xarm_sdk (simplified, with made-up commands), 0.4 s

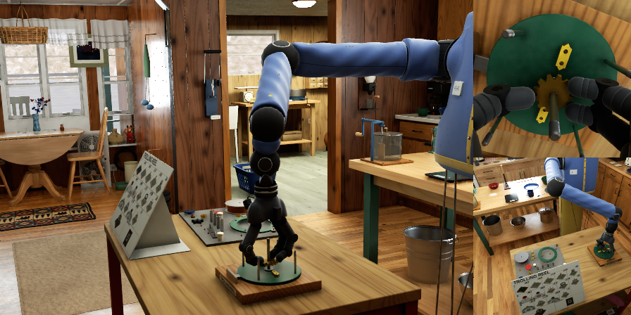R 761 108 900, -2 0 -100, -88 -47 2, 32, tips 0 -29 159, 15 25 160, -15 25 160. Base. Camera 1013 1394 1396, -13 -98 -17, -99 14 -3
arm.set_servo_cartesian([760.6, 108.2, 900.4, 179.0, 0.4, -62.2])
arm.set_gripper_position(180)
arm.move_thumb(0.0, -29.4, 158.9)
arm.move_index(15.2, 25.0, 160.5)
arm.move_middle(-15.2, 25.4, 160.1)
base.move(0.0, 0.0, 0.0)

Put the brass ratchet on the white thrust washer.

arm.set_servo_cartesian([761.2, 108.7, 884.8, 179.2, 0.4, -62.2])
arm.set_gripper_position(98)
arm.move_thumb(0.0, -24.0, 156.5)
arm.move_index(15.2, 20.8, 159.0)
arm.move_middle(-15.2, 22.1, 158.8)
